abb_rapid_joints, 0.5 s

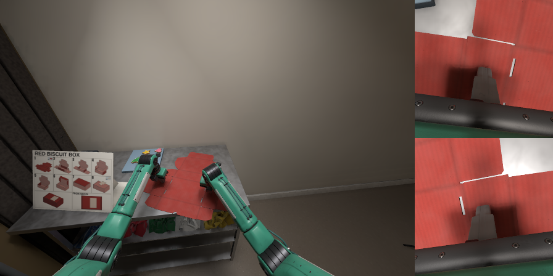R joints 31 3 -29 87 8 -98 50, 655 -83 877, 29 -2 -96, -34 -94 -8, 0. L joints 42 9 -18 66 24 -89 -6, 756 200 877, 24 -15 -96, -34 -94 6, 0. Torso joints 730. Base. Camera 143 -9 1544, 85 -9 -52, -11 -99 0
T_ROB_R: MoveAbsJ [31.0,2.5,-29.5,86.6,7.9,-98.1,49.9], vmax, fine, tool0;
T_ROB_R: g_MoveTo 0.0;
T_ROB_L: MoveAbsJ [41.7,8.7,-17.7,65.8,24.2,-88.6,-6.4], vmax, fine, tool0;
T_ROB_L: g_MoveTo 0.0;
Set_torso [729.7];
Set_base [0.0,0.0,0.0];

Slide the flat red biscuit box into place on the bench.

T_ROB_R: MoveAbsJ [30.0,4.2,-29.2,88.0,9.4,-97.5,47.4], vmax, fine, tool0;
T_ROB_L: MoveAbsJ [38.6,8.4,-17.9,70.3,22.3,-89.7,-2.2], vmax, fine, tool0;
Set_torso [728.7];
Set_base [-0.1,0.0,0.0];
